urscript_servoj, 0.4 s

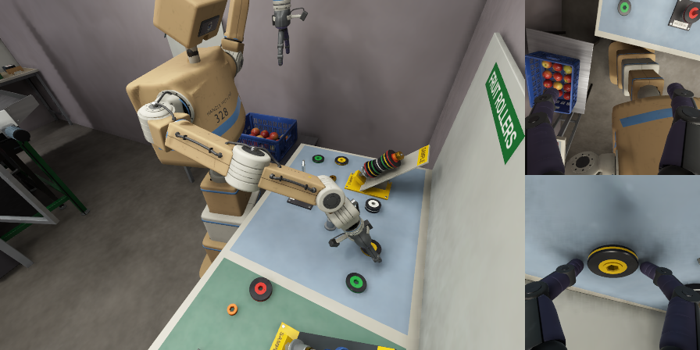R joints 81 22 -117 39 -31 15 8, 628 -298 16, 46 21 -86, -42 91 0, 68, tips 0 -43 146, 0 41 147. L joints 166 17 -120 99 -84 69 -115, 283 200 448, 0 0 -100, 0 -100 0, 126, tips 0 75 146, 0 -74 147. Torso joints 585. Base. Camera 482 -773 704, -26 72 -65, 96 25 -11
servoj([1.4054, 0.3876, -2.0367, 0.6867, -0.5441, 0.2621, 0.1337]) # right
rq_move(118) # right
set_thumb([0.000, -0.043, 0.146]) # right
set_index([0.000, 0.041, 0.147]) # right
servoj([2.8889, 0.2900, -2.0994, 1.7280, -1.4646, 1.1984, -2.0017]) # left
rq_move(0) # left
set_thumb([0.000, 0.075, 0.146]) # left
set_index([0.000, -0.074, 0.147]) # left
set_torso([0.585])
set_base([0.000, 0.000, 0.0000])

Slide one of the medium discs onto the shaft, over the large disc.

servoj([1.4146, 0.3938, -2.0351, 0.7002, -0.5519, 0.2564, 0.1340]) # right
rq_move(170) # right
set_thumb([0.000, -0.028, 0.146]) # right
set_index([0.000, 0.028, 0.147]) # right
servoj([2.8887, 0.2891, -2.1002, 1.7269, -1.4648, 1.1988, -2.0027]) # left
set_base([0.000, 0.000, 0.0002])
